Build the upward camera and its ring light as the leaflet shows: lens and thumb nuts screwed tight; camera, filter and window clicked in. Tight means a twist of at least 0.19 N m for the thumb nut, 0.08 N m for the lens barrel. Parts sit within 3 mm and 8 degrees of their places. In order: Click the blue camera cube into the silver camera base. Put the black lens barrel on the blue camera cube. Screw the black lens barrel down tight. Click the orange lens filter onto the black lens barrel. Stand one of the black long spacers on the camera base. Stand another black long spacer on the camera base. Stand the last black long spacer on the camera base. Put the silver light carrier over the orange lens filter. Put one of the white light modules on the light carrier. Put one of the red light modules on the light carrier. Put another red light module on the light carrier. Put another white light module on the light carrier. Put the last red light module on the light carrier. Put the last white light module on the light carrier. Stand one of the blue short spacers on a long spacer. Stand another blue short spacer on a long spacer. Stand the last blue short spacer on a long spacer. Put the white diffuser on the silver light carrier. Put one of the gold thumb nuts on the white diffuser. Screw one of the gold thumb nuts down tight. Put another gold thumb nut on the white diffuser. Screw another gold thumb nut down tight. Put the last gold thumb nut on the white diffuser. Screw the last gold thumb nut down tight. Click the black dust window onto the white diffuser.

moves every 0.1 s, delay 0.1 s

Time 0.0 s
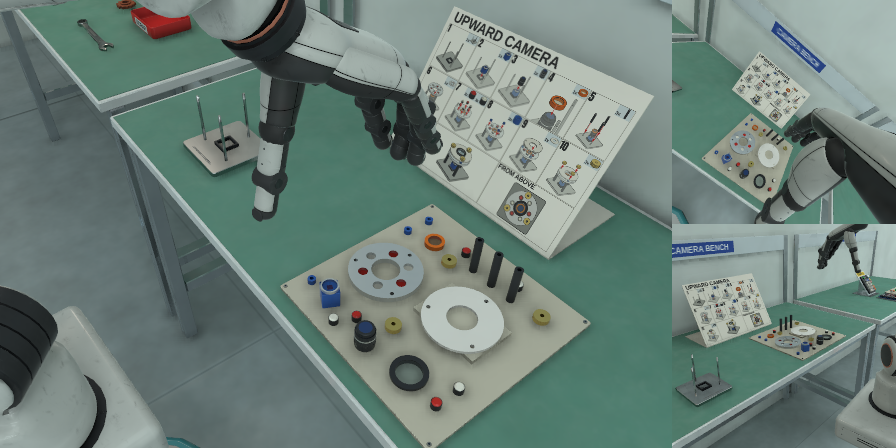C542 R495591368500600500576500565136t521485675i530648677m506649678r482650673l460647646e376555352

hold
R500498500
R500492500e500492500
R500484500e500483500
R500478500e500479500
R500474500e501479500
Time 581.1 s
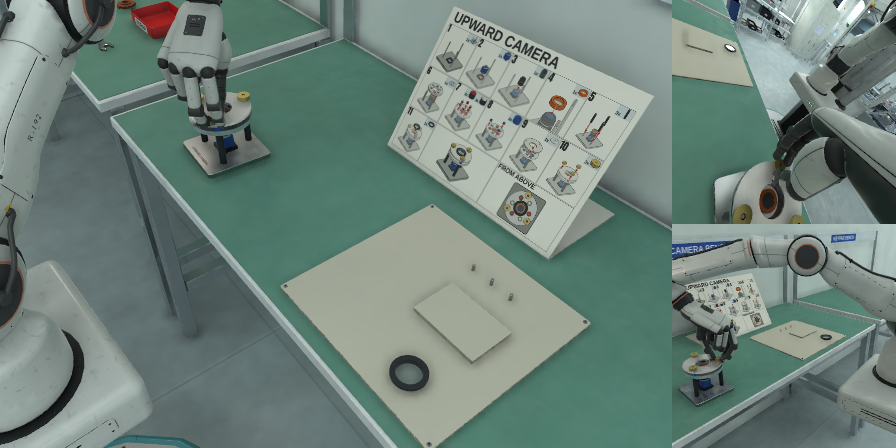C542 R442649488500600500476500403013t521548676i535582677m509582677r486561579l469559572e417570424

hold
hold
R501501498500508500500
R501501497500515500500
R502501497500512500500
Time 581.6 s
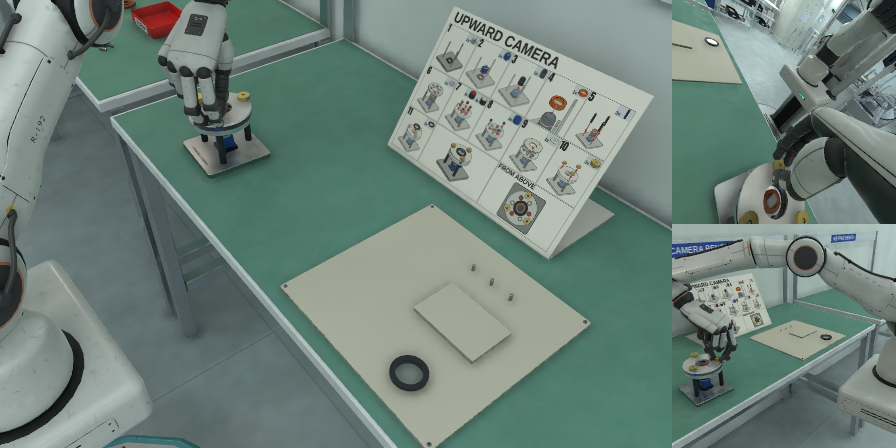C542 R442649488500600500463500407013t520548676i535582677m509582677r486561579l469559572e419570424

hold
hold
R501501497500507500500
R501501497500513500500
R502501497500510501500t514539483i495481492m498483492
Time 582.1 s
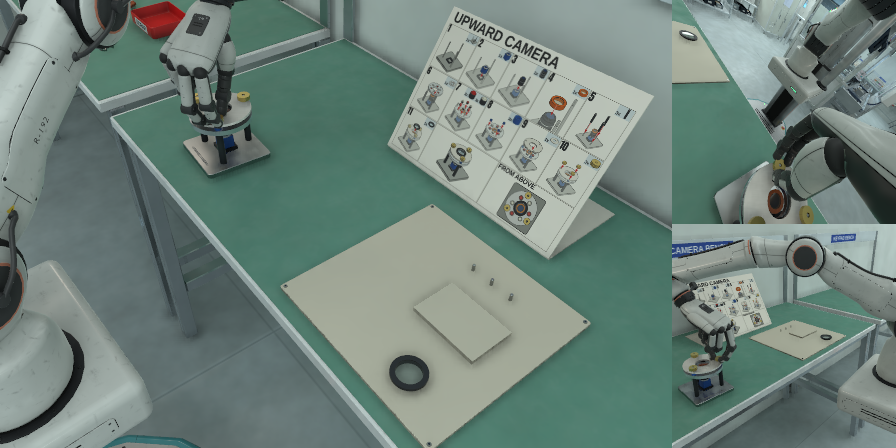C542 R442649488500600500451500413013t520548676i535582677m509582677r486561579l469559572e421570423

hold
R501501497
hold
R501501498500502500500
R501501498500508500500
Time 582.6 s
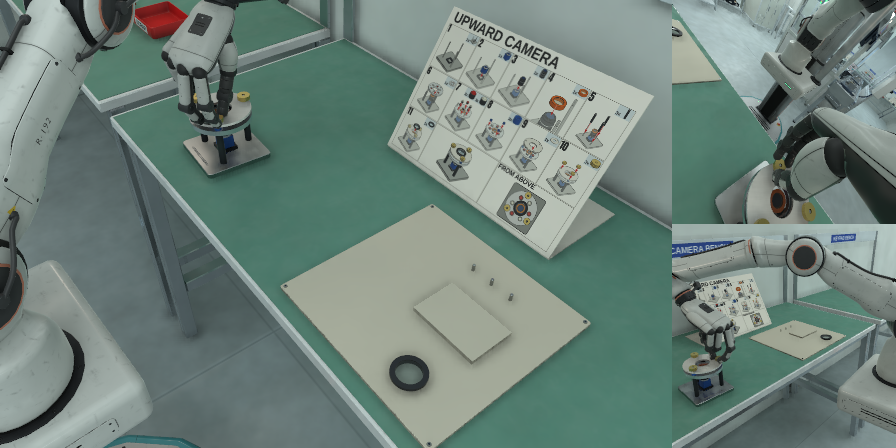C542 R442649488500600501448500415012t520548676i534583677m507581677r486561579l469559572e422571423

R501501497500513500500
R501501497500510500500
hold
hold
hold
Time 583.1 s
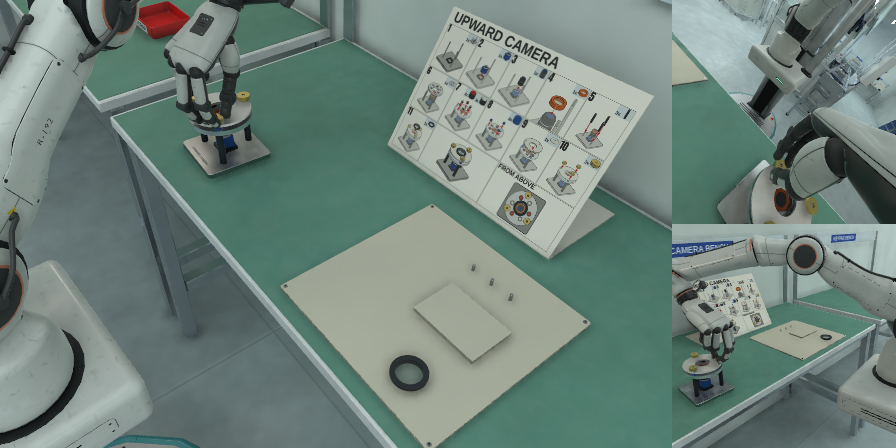C542 R442650488500600500438500421005t536555674i533581677m507581677r486561579l469559572e423570422

R500498499t496522491i497486495m501488495
R501496501500497500500t492492504i500497499m501498499
R501495501500484500500t492482507i501502501m500503501
R500495501501469500500t492481506i501503500m499504500
R498496501501458499500t493483505i500503500m499503500
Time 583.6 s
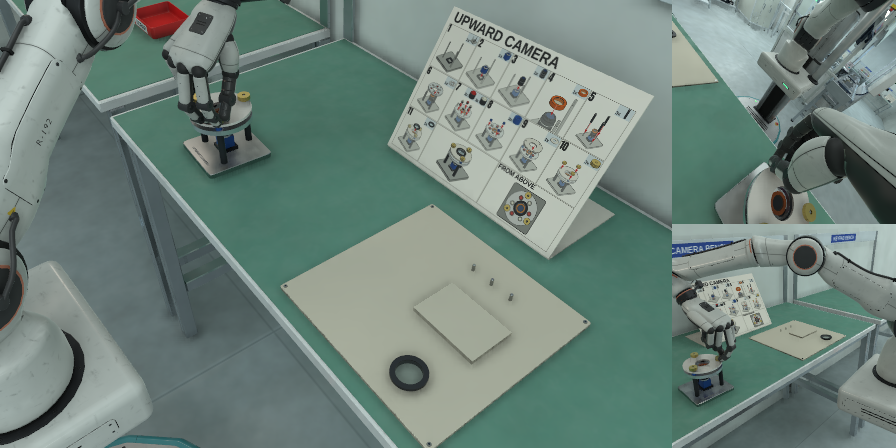C542 R442648488499600501459500409006t534555674i533583677m507582677r486561579l469559572e420570423

R498498500500452499500t496491502i500503500m500503500
R498498499499449499500t497493501i500506501m500506501r500499502l500499502
R499499499499449498500t494494501i500507501m501506501
R499500499500449498500t493496501i500505500m502505501r500497508l501497507
R499500499500453499500t494498501r500498506l501498505
